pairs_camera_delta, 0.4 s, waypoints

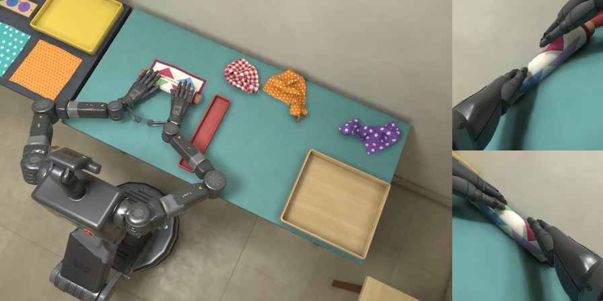R -216 -227 1751, 11 -25 96, 19 -94 -27, 30, tips 56 104 74, 27 143 97, 4 154 102, -17 145 98, -40 123 85. L -366 -285 1786, 30 -17 94, -51 80 31, 29, tips 55 -104 74, 27 -143 97, 4 -153 102, -18 -145 98, -40 -124 84. Base. Camera 1626, 1 -28 -96

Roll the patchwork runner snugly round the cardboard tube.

R: position x=-2 y=+6 z=+5 rotation rx=-0.2 ry=+0.1 rz=+0.3 grip=-1 thumb thumb_x=-2 thumb_y=+0 thumb_z=+0 index index_x=+0 index_y=+0 index_z=+0 middle middle_x=+0 middle_y=-1 middle_z=+0 ring ring_x=+0 ring_y=-1 ring_z=+1 little little_x=+0 little_y=+0 little_z=+0 | L: position x=+0 y=+1 z=+1 rotation rx=-0.9 ry=-0.2 rz=-0.4 grip=-1 thumb thumb_x=+1 thumb_y=+0 thumb_z=+0 index index_x=+0 index_y=+1 index_z=+1 middle middle_x=+0 middle_y=+0 middle_z=+0 ring ring_x=+0 ring_y=+1 ring_z=+1 little little_x=+1 little_y=+4 little_z=+4 | base forward=+0 left=+0 turn_left=+0.0
